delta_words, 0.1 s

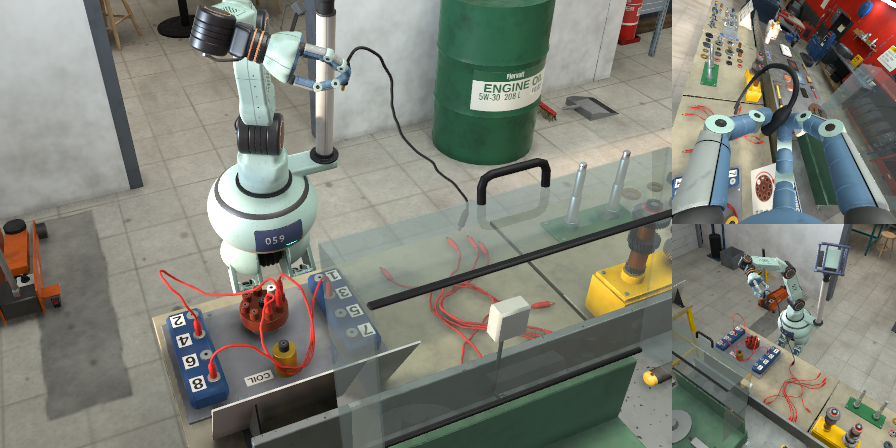R -3 562 1202, 94 35 -5, -5 0 -100, 7, tips 0 -23 146, 8 4 144, -2 2 145. Base. Camera 1280, -2 60 80, 100 3 0

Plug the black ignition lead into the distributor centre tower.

R right 0 tipaway 0 open 13t501529483i475485478m519477480
